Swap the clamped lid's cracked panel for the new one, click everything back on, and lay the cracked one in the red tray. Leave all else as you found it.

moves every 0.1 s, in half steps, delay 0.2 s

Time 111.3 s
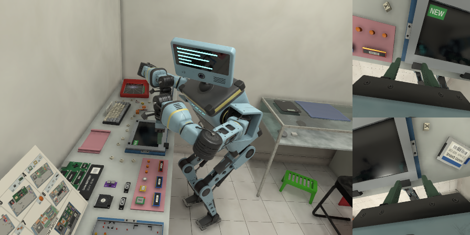C529 R492666562500600500504500600054e458619630 L491666490500600501503499600054e542628434

R480496516 L479496484
hold
hold
hold
hold
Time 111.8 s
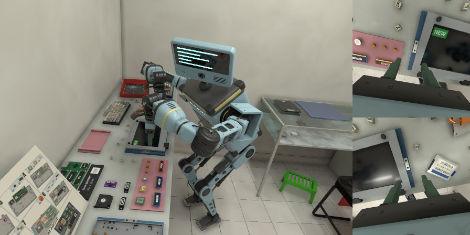C529 R484664569500600500504500600054e461622641 L482663483500600500503500600054e540627435

hold
hold
hold
hold
hold
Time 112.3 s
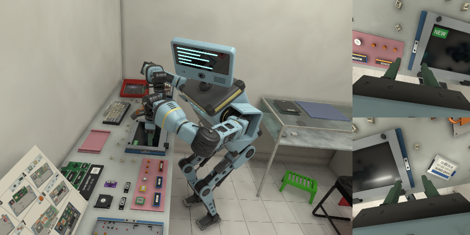C529 R484664569500600500504500600054e461621641 L482663483500600500503500600054e540627435

hold
hold
hold
hold
hold
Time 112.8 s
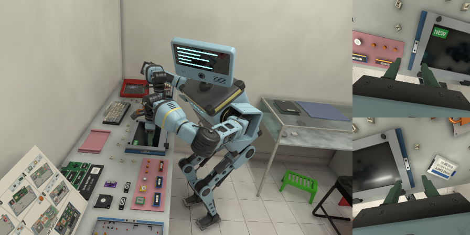C529 R484664569500600500504500600054e461621641 L482663483500600500503500600054e540627435

done
